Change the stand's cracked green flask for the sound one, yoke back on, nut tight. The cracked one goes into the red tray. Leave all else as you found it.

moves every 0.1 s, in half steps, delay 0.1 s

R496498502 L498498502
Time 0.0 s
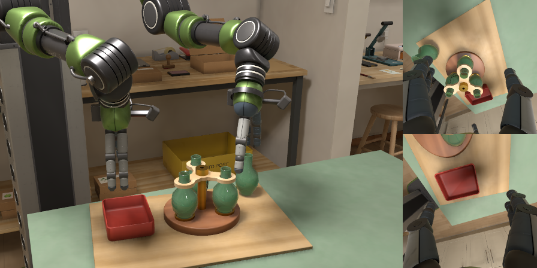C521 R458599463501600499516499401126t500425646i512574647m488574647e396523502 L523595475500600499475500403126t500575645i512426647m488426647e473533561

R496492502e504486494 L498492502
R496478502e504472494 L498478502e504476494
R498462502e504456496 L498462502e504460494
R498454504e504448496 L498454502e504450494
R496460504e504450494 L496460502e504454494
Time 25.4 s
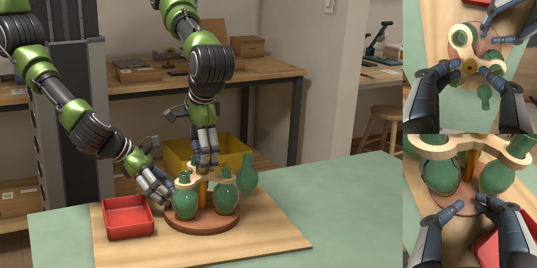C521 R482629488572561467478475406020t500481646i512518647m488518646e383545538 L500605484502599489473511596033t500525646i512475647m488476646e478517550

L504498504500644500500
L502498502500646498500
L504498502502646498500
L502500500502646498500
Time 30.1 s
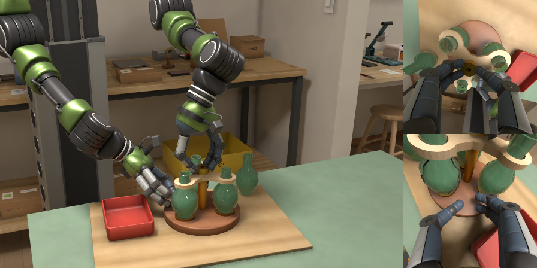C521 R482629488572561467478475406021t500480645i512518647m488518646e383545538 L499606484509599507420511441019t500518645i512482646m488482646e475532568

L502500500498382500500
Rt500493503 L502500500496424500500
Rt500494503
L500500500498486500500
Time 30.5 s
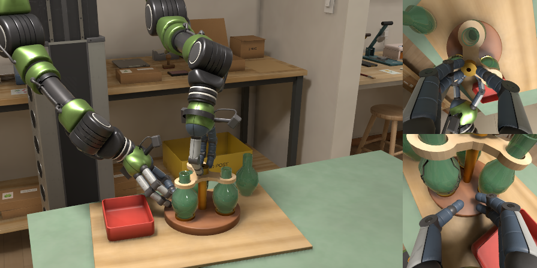C521 R482629488572561467478475406021t500480645i512518647m488518646e383545538 L499606483502599511475511404019t500518645i512482646m488482646e472536574

hold
Rt500493502
hold
Lt500489496i500509498m500508497
L500496502t500496499i500503499m500503499
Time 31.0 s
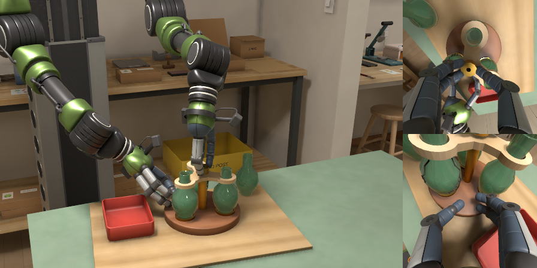C521 R482629489572561467478475406020t500481646i512518647m488518646e383545538 L500606483502599510480510402019t500518645i512482646m488482646e471537575

L500494502500502500500t500501500i500499500m500499500
L498488502500514500500t500502500i500498500m500498500
Rt500492501 L498484502500532500500t500499500i500500499m500499500
L498486502500568500500t500500499i500499500m500499500
L498492502500604500500t500504500i500496500m500496500
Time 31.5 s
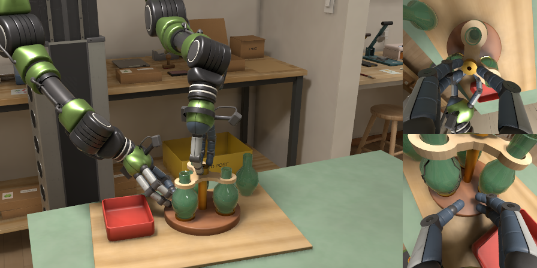C521 R482629488572561467478475406020t500481646i512518647m488518646e383545538 L499605483502599510474510404024t500521646i512480646m488480646e471537575

L498498502500630500500t500506500
L498498502500640500500t500506500m500496500
L498498502498644502500t500503500
L498498502500644502500
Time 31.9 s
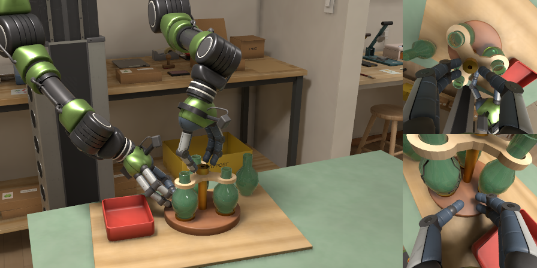C521 R482629488572561467478475406021t500481645i512518647m488518646e383545538 L499604484509599507422512439032t500525645i512476647m488477646e475533569

L498498504500644502500t500499500
L498498504500644502500
Rt500493503 L498498504500646502500
L498498504502646502500
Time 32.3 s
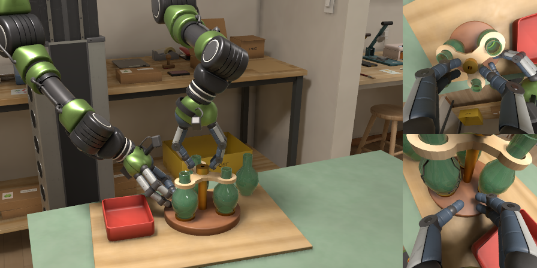C521 R482629488572561467478475406021t500480645i512518647m488518646e383545538 L500604484511599497404511526033t500526645i512476647m488476646e479523557

L500498504502644502500
L500498504502644502500
Rt500493502 L500498504502644500500
L502498504502646500500
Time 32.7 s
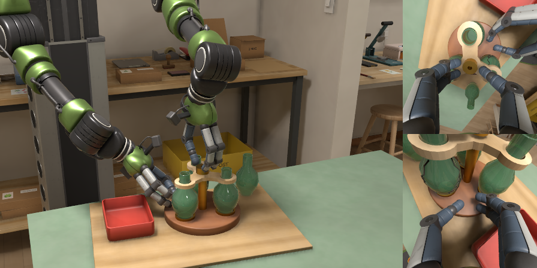C521 R482629488572561467478475406021t500481646i512518647m488518646e383545538 L500604484506599491445511582033t500526645i512476647m488476646e478517551

L502498504502646500500
L502498502502646500500
Rt500494502 L502498502500644500500
L502498502500644498500
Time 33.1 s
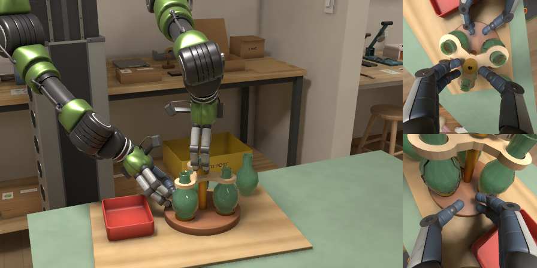C521 R482629488572561467478475406021t500481646i512518647m488518646e383545538 L500604484497599489523511597033t500526645i512476647m488476646e474519552

L502500502500644498500
L502500502500646498500
L502500500500646498500
L502500500500646498500
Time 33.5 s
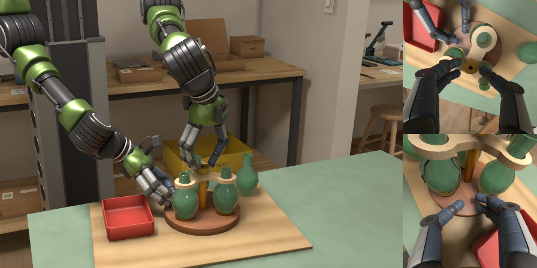C521 R482629488572561467478475406020t500481646i512518647m488518646e383545538 L500604484490599494586512549033t500525645i512476647m488476646e469528560

L502498498500644498500
L502500498498638498500
L502504498498612498500
L502510500498580498500t500496500i500504500m500504500
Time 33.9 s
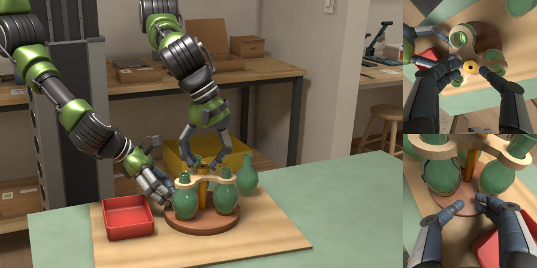C521 R482629488572561467478475406020t500481646i512518647m488518646e383545538 L500604484489599504595512471033t500525645i512476647m488476646e467535569

L500512500498544498500i500505500
Rt500493502 L500510500t500495500m500504500
L500508502t500496500i500505500m500504500
L500504502500502500500t500501500i500505500m500504500
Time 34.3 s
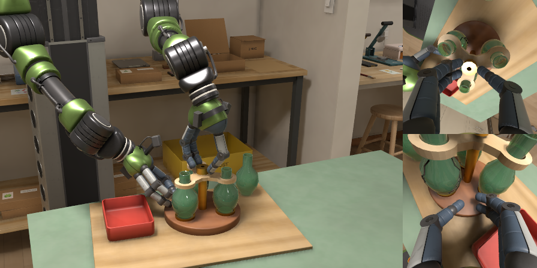C521 R482629488572561467478475406020t500481646i512518647m488518646e383545538 L500606483492599506579510439026t500522645i512480647m488479646e467537573

Lt500501500i500500499m500504500
Lt500497499i500502499m500501500
Lt500490497i500506498m500504498
Lt500484495i500510497m500508497
Lt500484494i500512496m500510496
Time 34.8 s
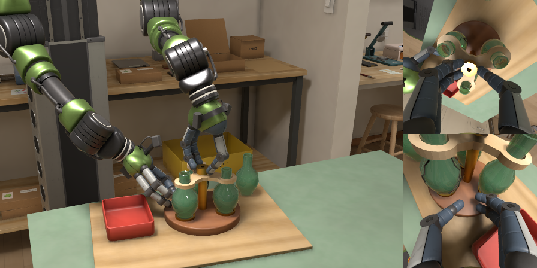C521 R482629488572561467478475406020t500481646i512518647m488518646e383545538 L500606483492599506578510439021t500520645i512481646m488482646e467537573

hold
Lt500486495
L500500502500492500500
Rt500493501 L500500504500456502500
L500500504500414502500
L500500506500380500500
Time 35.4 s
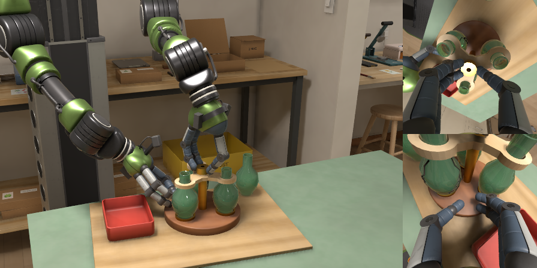C521 R482629488572561467478475406020t500481646i512518647m488518646e383545538 L500606484491599506582511444021t500519645i512482646m488482646e467536572

Rt500493502 L500498504502364498500
L498498506502360498500
L498498504502358498500
Rt500493503 L498498504502358500500
